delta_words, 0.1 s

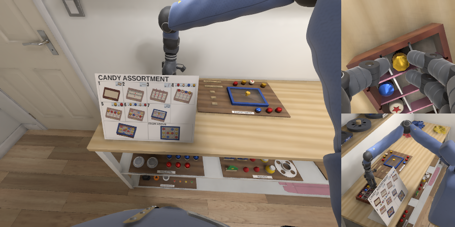R -7 494 644, -4 100 -7, -48 -8 -88, 23, tips 0 -24 177, 15 22 178, -15 22 178. Base. Camera 554, 0 75 67, 100 0 0

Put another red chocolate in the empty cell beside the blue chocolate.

R left 17 up 5 near 11 tipnear 4 tipleft 2 open 10t500495500i500505500m500505500 B500500500
